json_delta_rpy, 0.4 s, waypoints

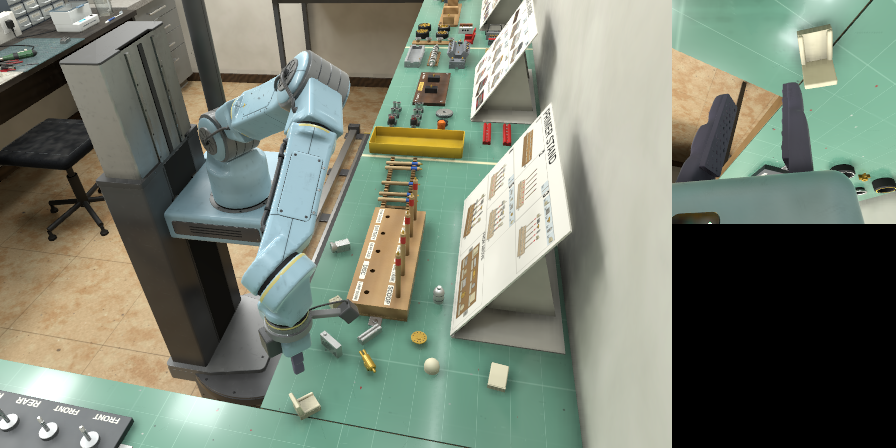R 363 -512 79, 0 1 -100, 68 -73 0, 39. Base. Camera 587 -979 743, -23 76 -61, 97 23 -7

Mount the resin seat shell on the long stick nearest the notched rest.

{"arm": {"position": {"x": 0.4, "y": 0.5, "z": -0.1}}, "base": {"forward": 0.1, "left": -42.6, "turn_left": 0.0}}
